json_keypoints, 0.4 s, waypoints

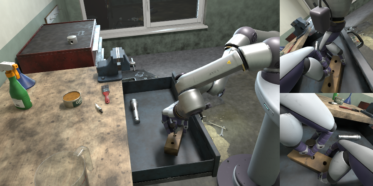R 580 275 32, -8 33 -94, 97 -20 -15, 53, tips 17 14 137, 25 83 138, 5 84 138, -15 83 134. L 588 330 81, 0 1 -100, -55 83 0, 0, tips 16 -45 136, 23 -53 137, 5 -57 138, -12 -52 134. Camera 597 1038 738, 15 -82 -55, -99 -13 -7
{"right": {"points": [590.1, 235.4, 144.4, 545.0, 282.4, 37.2, 615.4, 268.2, 26.0], "thumb": [16.8, 13.9, 136.8], "index": [25.3, 82.5, 138.2], "middle": [5.5, 83.7, 137.8], "ring": [-14.7, 83.2, 133.7]}, "left": {"points": [587.4, 329.5, 201.3, 582.1, 338.5, 81.3, 593.2, 321.9, 81.3], "thumb": [16.1, -45.2, 135.8], "index": [22.5, -52.6, 137.0], "middle": [5.5, -57.5, 137.9], "ring": [-11.9, -52.3, 133.9]}}

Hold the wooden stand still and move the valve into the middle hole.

{"right": {"points": [589.9, 234.3, 144.1, 551.3, 280.1, 36.1, 608.1, 268.4, 26.8], "thumb": [17.5, 25.9, 136.0], "index": [25.0, 77.8, 137.2], "middle": [5.5, 79.6, 137.2], "ring": [-14.6, 80.4, 133.2]}, "left": {"points": [587.5, 329.6, 191.3, 582.1, 338.5, 71.3, 593.2, 321.9, 71.3], "thumb": [17.5, -53.4, 132.9], "index": [22.6, -48.3, 135.3], "middle": [5.5, -53.8, 136.1], "ring": [-12.2, -52.1, 133.9]}}
